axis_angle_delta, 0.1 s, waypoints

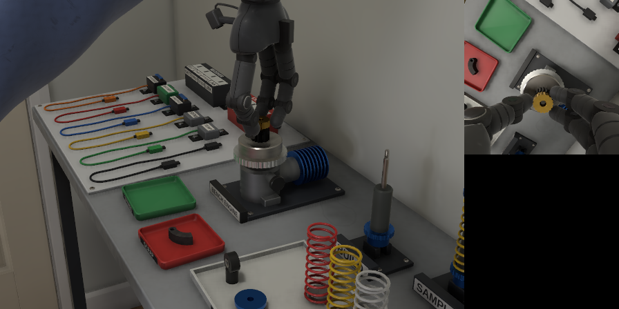R 571 279 139, 1 0 -100, 65 76 1, 22, tips 0 -24 177, 15 21 178, -15 22 178. Camera 421 -615 529, 11 89 -45, 99 -12 -1

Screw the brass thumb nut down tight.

position: -0.2 0.1 0.0; rotation: 0.01 0.02 1.00 13.5; gripper: 3.0; thumb: 0.0 -0.5 -0.1; index: 0.0 0.5 0.0; middle: 0.0 0.4 0.0
